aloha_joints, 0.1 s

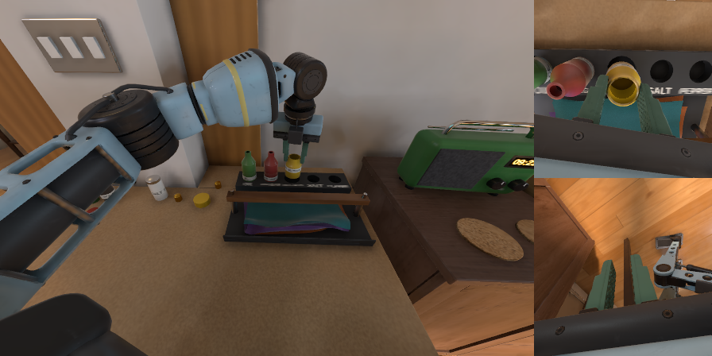R joints 140 111 -82 144 -77 105 -56, 268 -429 62, 1 0 -100, -100 -1 -1, 20. L joints 139 17 -87 64 88 -94 55, 679 122 111, 17 3 -99, 14 -99 -1, 35. Torso joints 223. Base. Head 22 38. Camera 250 32 373, 73 29 -62, 37 -93 0
[2.420, 0.291, -1.527, 1.109, 1.544, -1.643, 0.953, 0.32, 2.451, 1.933, -1.433, 2.514, -1.337, 1.824, -0.972, 0.18, 0.223, 0.000, 0.000, 0.000, 0.382, 0.663]

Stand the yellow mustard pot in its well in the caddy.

[2.401, 0.288, -1.530, 1.100, 1.530, -1.626, 0.946, 0.27, 2.451, 1.934, -1.433, 2.514, -1.337, 1.824, -0.973, 0.18, 0.223, 0.000, 0.000, 0.000, 0.382, 0.663]
